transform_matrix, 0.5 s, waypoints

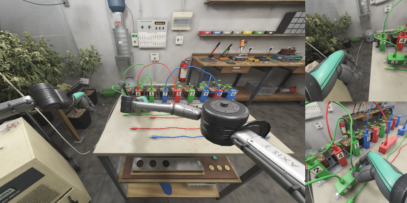R 666 94 64, 59 37 -72, 53 -85 0, 0, tips 16 38 124, 16 59 125, 6 45 62, -10 43 56, -22 42 51. L 543 298 129, 29 -24 -93, -84 -52 -13, 13, tips 15 -27 124, 15 -66 125, 6 -43 74, -10 -40 66, -21 -39 60. Base. Head 0 28. Camera 147 0 450, 81 0 -58, 0 -100 0
right matrix: 0.612 0.527 0.590 0.666 0.380 -0.850 0.365 0.094 0.694 0.001 -0.720 0.064; gripper: 0.000; thumb: 0.016 0.038 0.124; index: 0.016 0.059 0.125; middle: 0.006 0.045 0.062; ring: -0.010 0.043 0.056; little: -0.022 0.042 0.051
left matrix: 0.452 -0.844 0.288 0.543 -0.818 -0.521 -0.243 0.298 0.355 -0.126 -0.926 0.129; gripper: 0.013; thumb: 0.015 -0.027 0.124; index: 0.015 -0.066 0.125; middle: 0.006 -0.043 0.074; ring: -0.010 -0.040 0.066; little: -0.021 -0.039 0.060
base: 0.000 0.000 0.000
head: -0.001 0.492

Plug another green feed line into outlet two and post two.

right matrix: 0.616 0.527 0.585 0.667 0.378 -0.850 0.367 0.096 0.691 -0.005 -0.723 0.067; thumb: 0.020 0.072 0.105; index: 0.023 0.024 0.105; middle: 0.006 0.045 0.063; ring: -0.010 0.044 0.055; little: -0.021 0.041 0.051
left matrix: 0.453 -0.844 0.288 0.543 -0.818 -0.522 -0.243 0.298 0.355 -0.125 -0.926 0.129; middle: 0.006 -0.044 0.074; ring: -0.010 -0.041 0.065; little: -0.021 -0.039 0.059
